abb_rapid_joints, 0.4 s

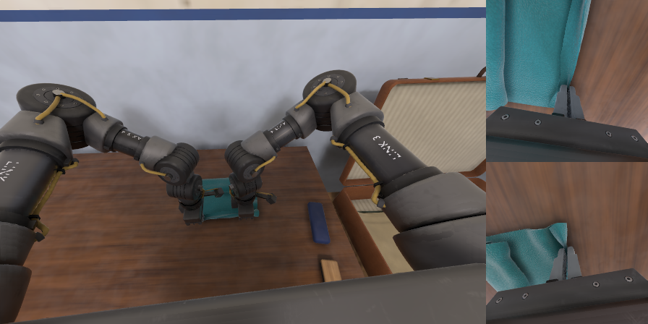R joints 96 0 -118 115 -62 -6 113, 382 -39 143, 0 0 -100, -100 2 0, 5. L joints 96 13 -120 123 -62 -10 105, 380 123 144, -2 0 -100, -100 2 2, 3. Torso joints 693. Base. Head -6 49. Camera 128 -8 726, 66 -7 -75, -10 -100 0
T_ROB_R: MoveAbsJ [95.6,0.2,-118.3,114.7,-61.7,-6.0,112.5], vmax, fine, tool0;
T_ROB_R: g_MoveTo 4.6;
T_ROB_L: MoveAbsJ [95.7,13.4,-120.2,123.5,-61.9,-9.7,104.9], vmax, fine, tool0;
T_ROB_L: g_MoveTo 3.3;
Set_torso [692.7];
Set_base [0.0,0.0,0.0];
Set_head [-5.7,48.8];

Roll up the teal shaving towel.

T_ROB_R: MoveAbsJ [98.8,2.2,-115.7,114.0,-62.1,0.4,109.7], vmax, fine, tool0;
T_ROB_R: g_MoveTo 0.0;
T_ROB_L: MoveAbsJ [99.8,14.3,-118.9,122.6,-61.7,-2.9,103.9], vmax, fine, tool0;
T_ROB_L: g_MoveTo 0.0;
Set_torso [690.6];
